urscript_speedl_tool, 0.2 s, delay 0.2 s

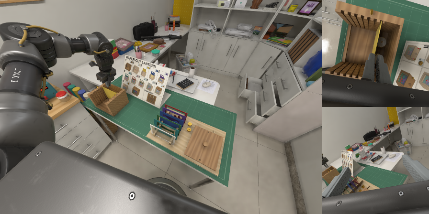R 529 261 131, -27 7 96, 96 15 26, 110. L -361 459 597, -30 94 17, 49 0 87, 6. Base. Head 18 49. Camera 644, 0 76 65, 100 0 0

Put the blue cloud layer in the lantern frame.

speedl(in_tool([0.000, 0.000, 0.000, 0.00, 0.00, 0.00]), a=5) # right
rq_move(0) # right
speedl(in_tool([-0.213, 0.004, -0.082, 0.00, 0.00, 0.00]), a=5) # left
rq_move(237) # left
set_base([0.000, 0.000, 0.00])
set_head([0.00, 0.00])
